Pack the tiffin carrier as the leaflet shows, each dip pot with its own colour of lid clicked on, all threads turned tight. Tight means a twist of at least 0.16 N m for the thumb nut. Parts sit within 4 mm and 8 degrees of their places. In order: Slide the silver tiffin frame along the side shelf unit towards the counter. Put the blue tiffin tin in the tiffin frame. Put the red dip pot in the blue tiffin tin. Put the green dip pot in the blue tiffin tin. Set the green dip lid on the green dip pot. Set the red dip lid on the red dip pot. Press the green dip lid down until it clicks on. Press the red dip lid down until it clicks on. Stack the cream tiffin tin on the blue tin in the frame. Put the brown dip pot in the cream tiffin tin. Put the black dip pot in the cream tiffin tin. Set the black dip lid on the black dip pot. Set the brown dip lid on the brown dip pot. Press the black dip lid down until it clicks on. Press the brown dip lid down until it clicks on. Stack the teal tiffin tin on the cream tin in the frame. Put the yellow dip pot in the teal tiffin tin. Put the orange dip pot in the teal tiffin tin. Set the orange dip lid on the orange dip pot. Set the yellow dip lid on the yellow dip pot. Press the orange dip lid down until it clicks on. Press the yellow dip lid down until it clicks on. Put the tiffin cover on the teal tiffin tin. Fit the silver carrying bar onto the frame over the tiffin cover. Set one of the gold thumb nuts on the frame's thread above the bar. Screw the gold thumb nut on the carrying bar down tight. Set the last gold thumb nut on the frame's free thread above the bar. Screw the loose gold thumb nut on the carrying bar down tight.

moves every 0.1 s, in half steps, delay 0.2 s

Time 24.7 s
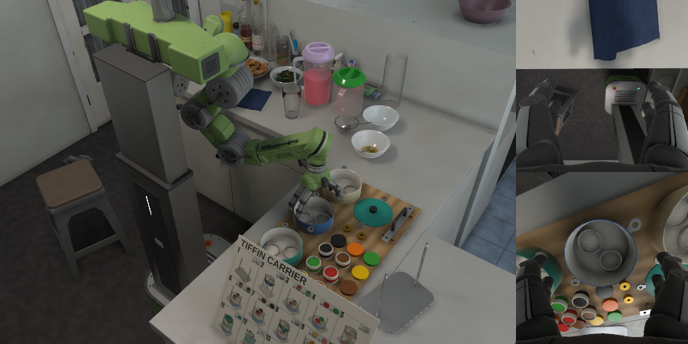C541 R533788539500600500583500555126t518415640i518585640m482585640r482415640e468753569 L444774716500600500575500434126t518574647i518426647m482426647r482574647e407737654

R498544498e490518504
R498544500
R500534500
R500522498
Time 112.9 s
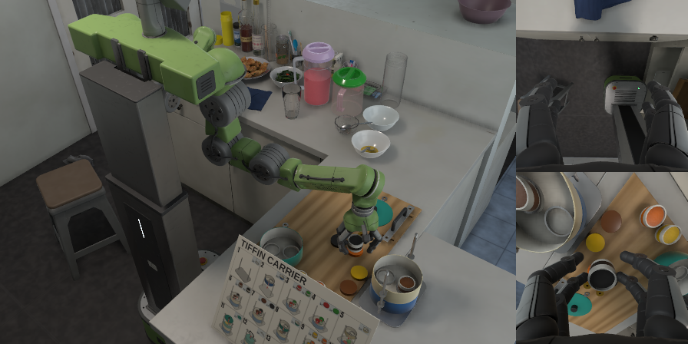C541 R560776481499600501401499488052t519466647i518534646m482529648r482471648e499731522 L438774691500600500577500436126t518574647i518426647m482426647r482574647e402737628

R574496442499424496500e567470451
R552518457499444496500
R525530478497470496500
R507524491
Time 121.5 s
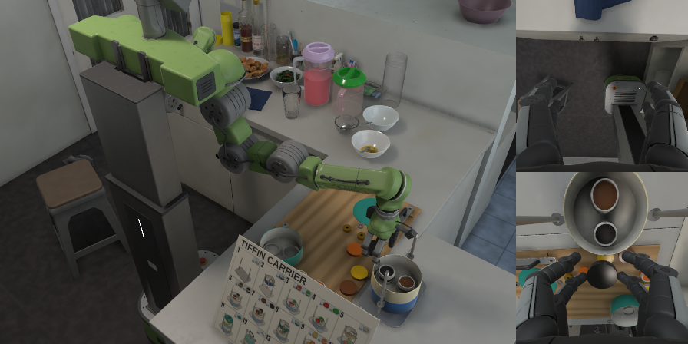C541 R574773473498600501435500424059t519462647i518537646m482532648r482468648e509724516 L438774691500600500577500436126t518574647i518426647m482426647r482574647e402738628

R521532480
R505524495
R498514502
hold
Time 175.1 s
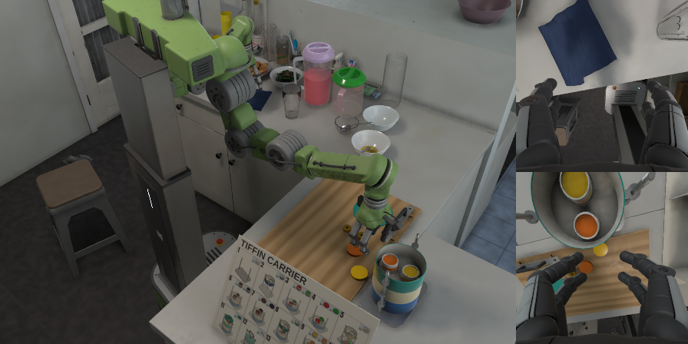C541 R562765476501600499419500441052t519466647i518534646m482533647r482467647e507723527 L474774712500600500561500421126t518574647i518426647m482426647r482574647e425738659

R424602516502578502500
R435594512502570502500
R447576510502558502500
R462552506500540500500
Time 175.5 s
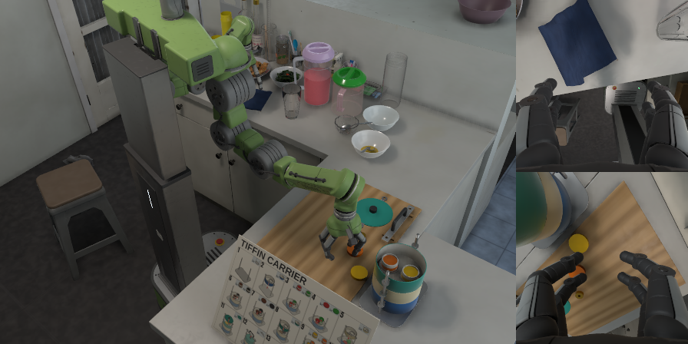C541 R543785481501600500400501495052t519466647i518534646m482533647r482467647e492743537 L474774712500600500561500421126t518574647i518426647m482426647r482574647e425738659

R476532504500524500500
R488514502
R496504501500504500500
hold
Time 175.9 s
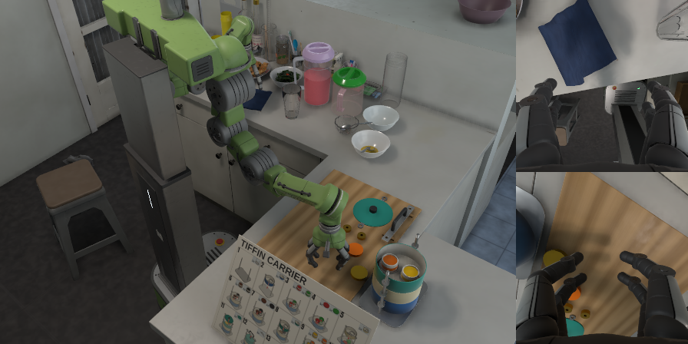C541 R537795482500600500402500520052t519466647i518534646m482533647r482467647e488748540 L474774712500600500561500421126t518574647i518426647m482426647r482574647e425738659

hold
B500500501
B501496511
B502489528
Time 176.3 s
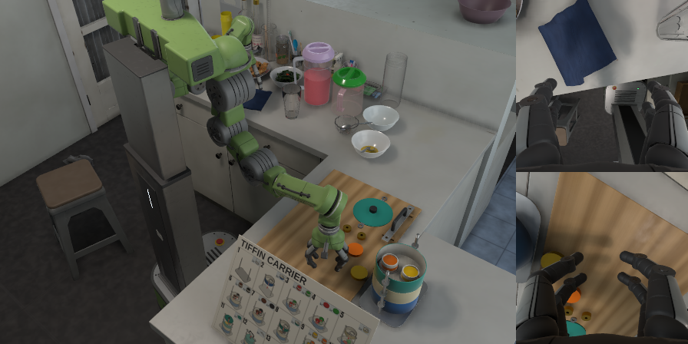C541 R537795483500600500402500522052t519466647i518534646m482533647r482467647e488749540 L474774712500600500561500421126t518574647i518426647m482426647r482574647e425738659

B504482546
B504479554
B504480552
B503485540
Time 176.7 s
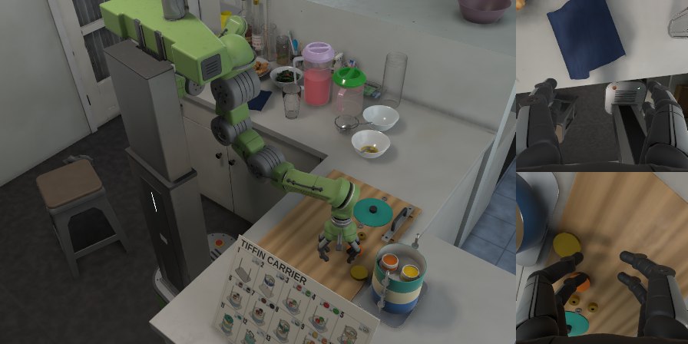C541 R552795492500600500401500510052t519466647i518534646m482533647r482467647e498749544 L464774713500600500569500428126t518574647i518426647m482426647r482574647e422738654

B502492522
hold
hold
R494496501
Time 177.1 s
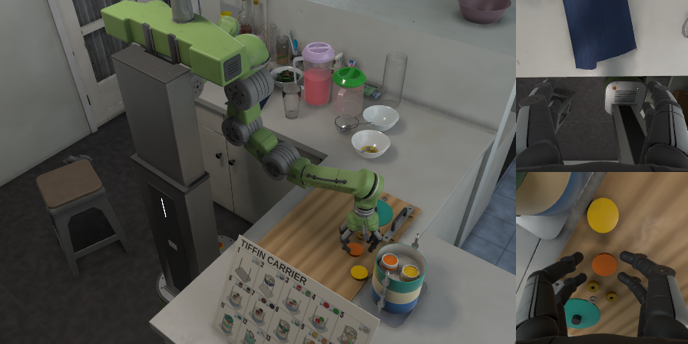C541 R564796499500600500400500503052t519466647i518534646m482533647r482467647e504749547 L459774712500600500575500434126t518574647i518426647m482426647r482574647e420738651

hold
hold
hold
hold
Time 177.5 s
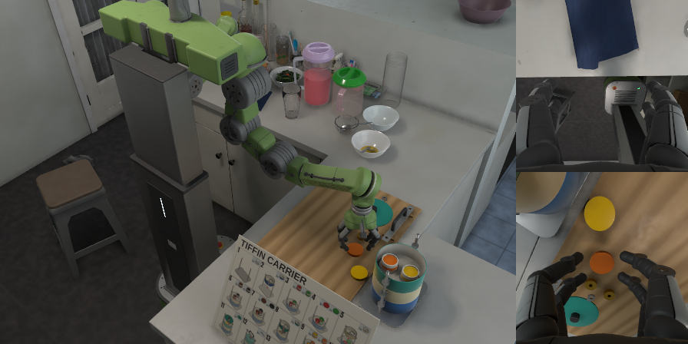C541 R562795499500600500400500503052t519466647i518534646m482533647r482467647e504749547 L458774713500600500575500433126t518574647i518426647m482426647r482574647e420738652

hold
hold
R494512501t500497500i500504500m500505500r500495500
R494528499
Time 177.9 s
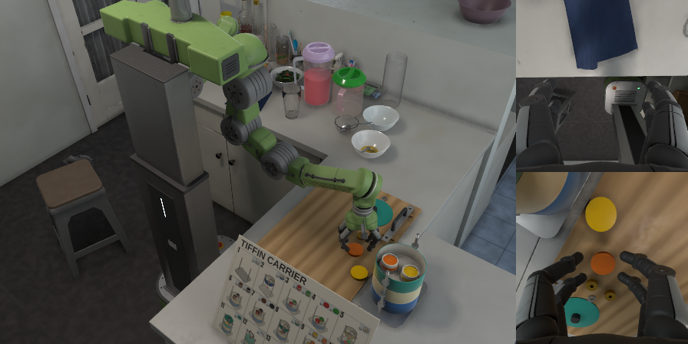C541 R563795499500600500400500503052t519466647i518534646m482533647r482467647e504749547 L459774713500600500575500433126t518574647i518426647m482426647r482574647e420738651

R494540499r500496500
R498540498
R498534500
R498522500
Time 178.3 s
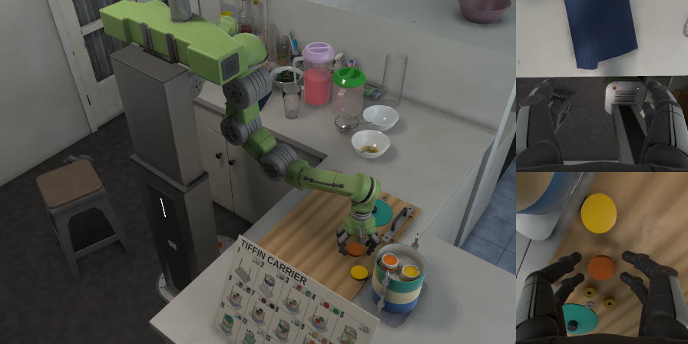C541 R562803499500600500400500503058t519463646i518537646m482537647r482463647e503752547 L459774713500600500575500433126t518574647i518426647m482426647r482574647e420738651

R496512501
hold
hold
hold
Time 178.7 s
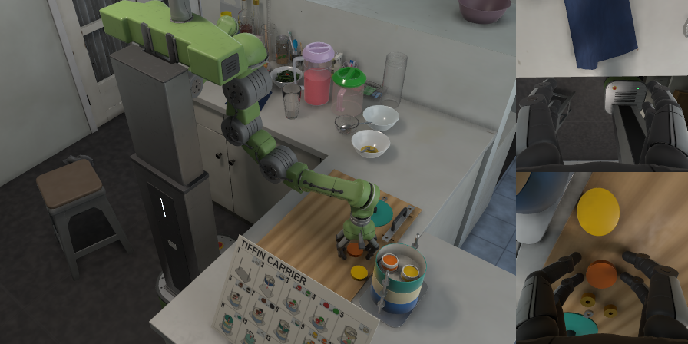C541 R562806499500600500400500503059t519463646i518537646m482537647r482463647e503753548 L459774713500600500575500433126t518574647i518426647m482426647r482574647e420738651

Rm500496500r500504500
Rm500497501r500503501
Rm500497501
Rm500497501r500503501
Rm500496500r500504500
Rm500495500r500504500
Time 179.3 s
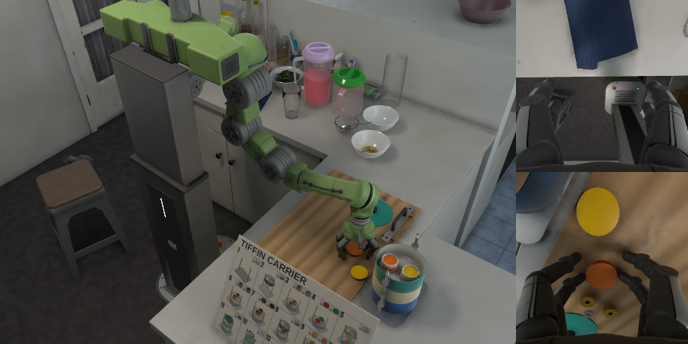C541 R562806499500600500400500503059t519463646i518537646m482534648r482466648e503753548 L459774713500600500575500433126t518574647i518426647m482426647r482574647e420738651

Rm500495500r500504500
Rm500495500r500504500
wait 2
R498488500
R498476500
R500466500
R498464500
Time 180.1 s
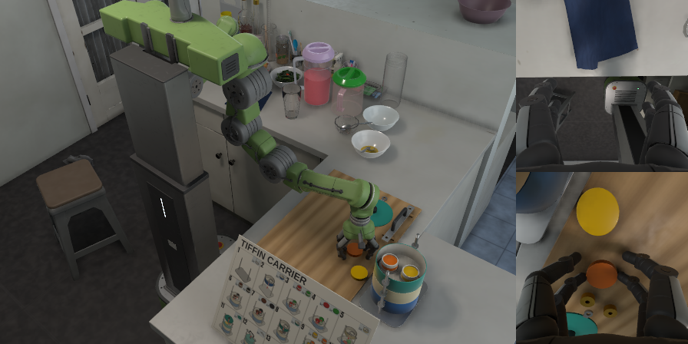C541 R562805499500600500400500503059t519463646i518537646m482532648r482467648e503753548 L459774713500600500575500433126t518574647i518426647m482426647r482574647e420738651

R498474498
R498488498
hold
hold
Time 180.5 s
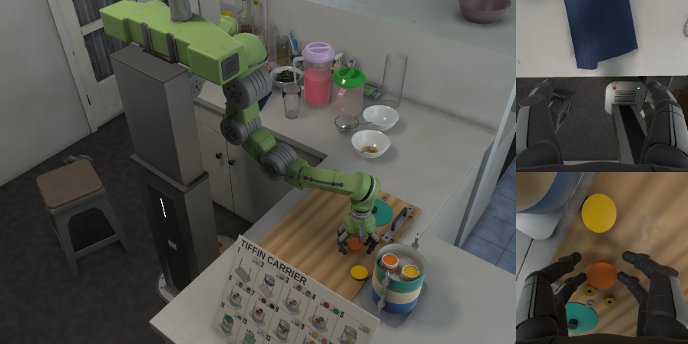C541 R562799499500600500400500503059t519463646i518537646m482532648r482467648e503751547 L459774713500600500575500433126t518574647i518426647m482426647r482574647e420738651

R499472494500494500500
R502442486500484500500
R508410474500470500500
R513394466500458500500
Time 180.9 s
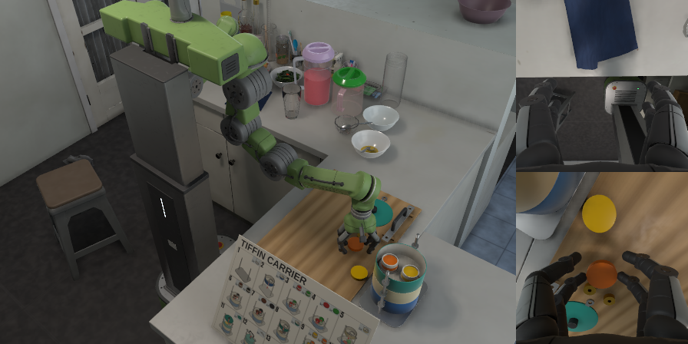C541 R562795498500600500400500500059t519463646i518537646m482532648r482467648e505748546 L459774713500600500575500433126t518574647i518426647m482426647r482574647e420738651

R521386454500450500500
R527390443500444500500
R537404429500442500500
R544420418500442500500
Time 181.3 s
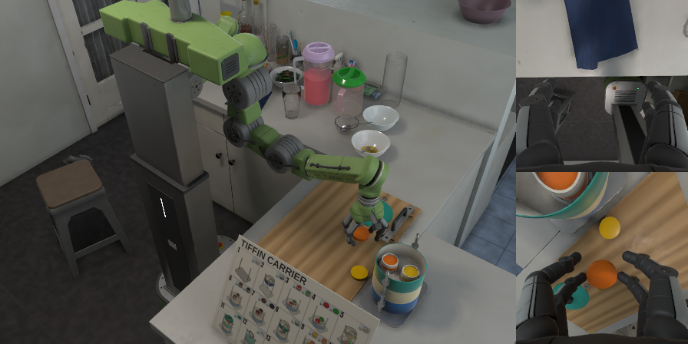C541 R565777492500600500403500475059t519463646i518537646m482532648r482467648e509736541 L459774713500600500575500433126t518574647i518426647m482426647r482574647e420738651

R550446407500446500500
R554472406500452498500
R545506426500466498500
R531530451498476498500
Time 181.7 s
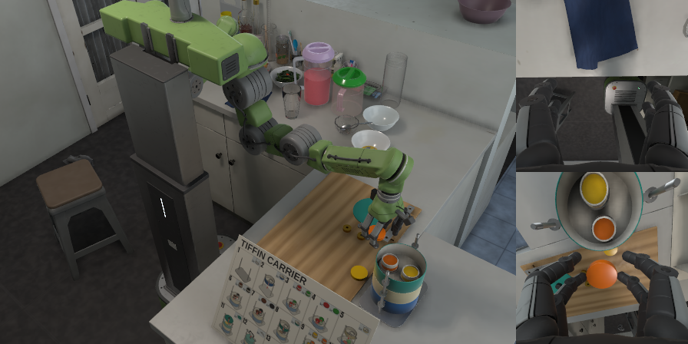C541 R574761476499600501421500439059t519463646i518537646m482532648r482467648e521718527 L459774713500600500575500433126t518574647i518426647m482426647r482574647e420738651

R515538477
R503530493497496496500
R498516502
hold
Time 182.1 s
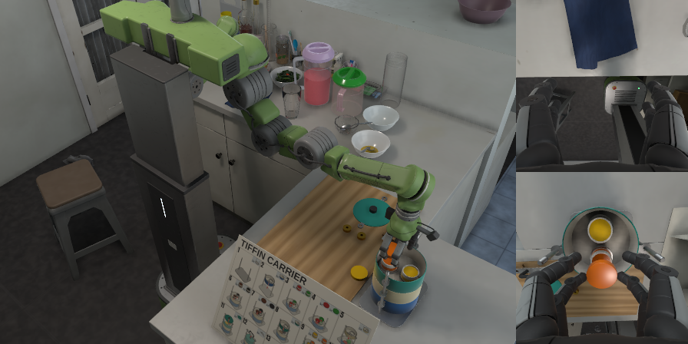C541 R582765465499600501434500425059t519463646i518537646m482532648r482467648e529715518 L459774713500600500575500433126t518574647i518426647m482426647r482574647e420738652

hold
hold
hold
R498518500
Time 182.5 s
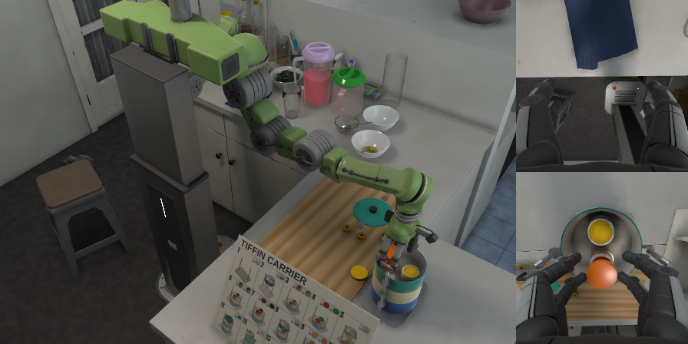C541 R582767465500600501434500425059t519463646i518537646m482532648r482467648e528716518 L459774713500600500575500433126t518574647i518426647m482426647r482574647e420738652

R496534501
R496538501
R498526498
R498516500
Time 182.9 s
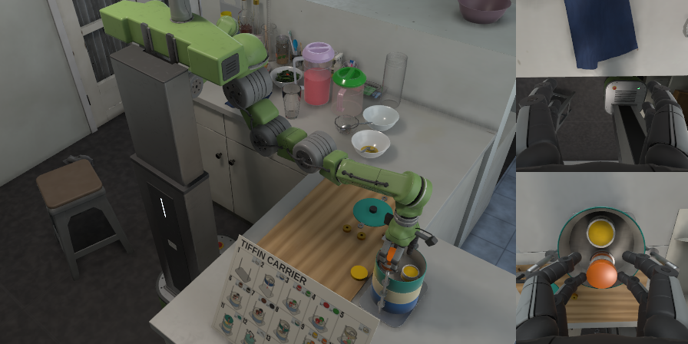C541 R582771465500600501434500425059t519463646i518537646m482532648r482467648e528719518 L459774713500600500575500433126t518574647i518426647m482426647r482574647e420738651

hold
hold
Rm500505500r500495500
Rm500506500
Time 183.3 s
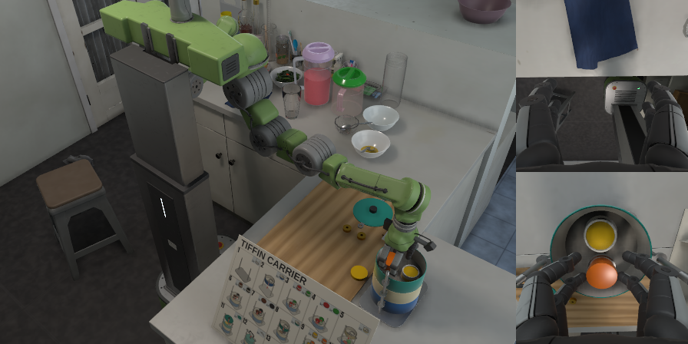C541 R582774465500600501434500425059t519463646i518537646m482532648r482467648e528721519 L459774713500600500575500433126t518574647i518426647m482426647r482574647e420738651

Rm500506500r500494500
Rm500507500r500497500
Rm500507500
Rr500500501
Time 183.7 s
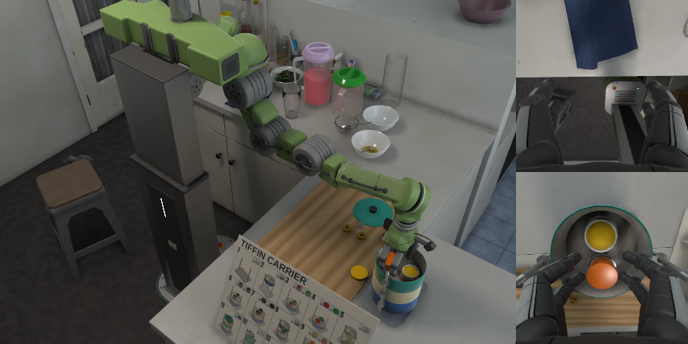C541 R582774465500600501434500425059t519463646i518537646m482535648r482463648e528721519 L459774713500600500575500433126t518574647i518426647m482426647r482574647e420738651

Rr500501500
Rm500503500r500502500
Rm500501501r500502500
Rm500500501r500502500
Rm500498501r500501500
Rm500497500r500499500
R496496501m500497499
R496476501
R494454501500504498500m500500499
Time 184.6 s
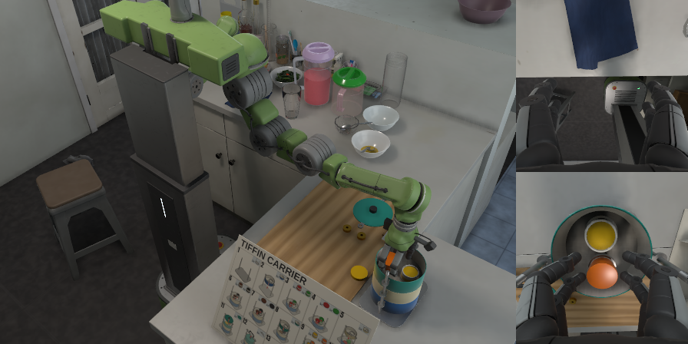C541 R582774465500600500434500425059t519463646i518537646m482537649r482465648e528721519 L459774713500600500575500433126t518574647i518426647m482426647r482574647e420738652

R482442511500522498500m500502499r500499499
R464448526500546500500m500503499r500498499
R445462535500570500500r500498499
R434476541500584502500
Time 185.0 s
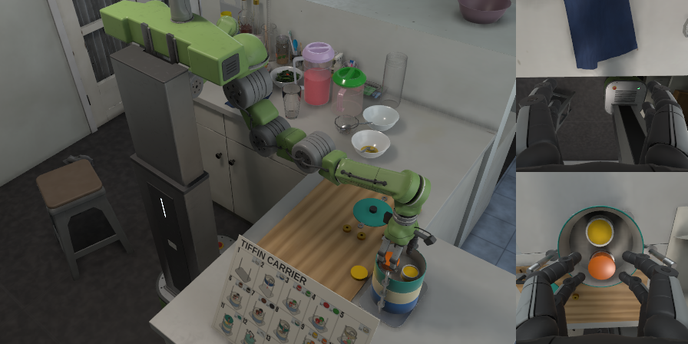C541 R581767465501600500430500429059t519463646i518537646m482535648r482464648e527718519 L459774713500600500575500433126t518574647i518426647m482426647r482574647e420738651

R428492542502592502500r500499499e448512543 Le500502500
R430502542502594502500e446510543
R431514539502594502500e450524542
R437526536502594502500e455536538
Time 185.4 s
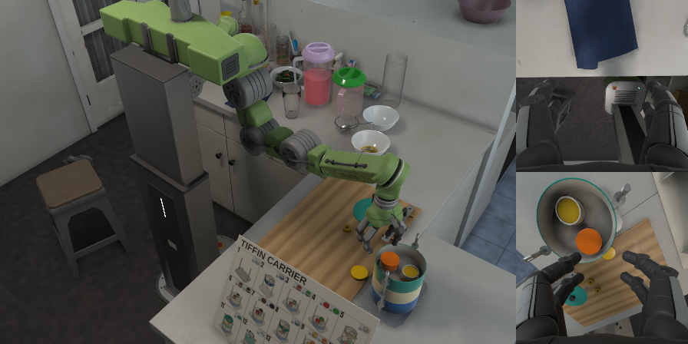C541 R567762474501600499401501484059t519463646i518538646m482537647r482462647e514722530 L459774713500600500575500433126t518574647i518426647m482426647r482574647e420738652

R446542531502594502500
R455556525502594502500
R468572517502592502500
R482582511502592502500e484554517
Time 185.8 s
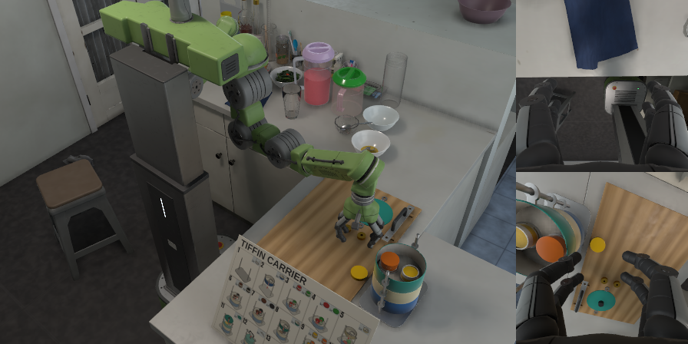C541 R556766481501600499409501541059t519463646i518538646m482537647r482462647e507729536 L459774713500600500575500433126t518574647i518426647m482426647r482574647e420739652

R496588503502592500500
R507590495500590500500
R517586491500580500500
R523578490500566500500
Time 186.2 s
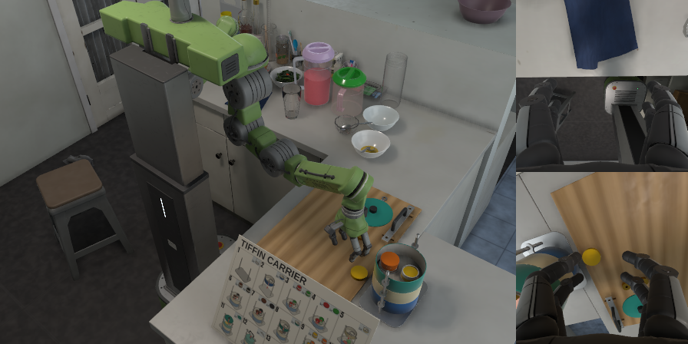C541 R553785483500600500460500592059t519463646i518538646m482537647r482462647e504745539 L459774713500600500575500433126t518574647i518426647m482426647r482574647e420739652

R521554491498544498500
R513530494498524498500
R504510497500510498500
hold
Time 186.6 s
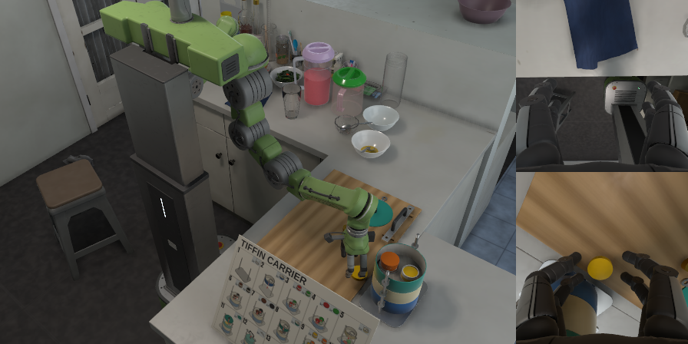C541 R557799481499600500500500600059t519463646i518538646m482537647r482462647e507752537 L459774713500600500575500433126t518574647i518426647m482426647r482574647e420738652

hold
hold
R500514500m500500499
R500528500
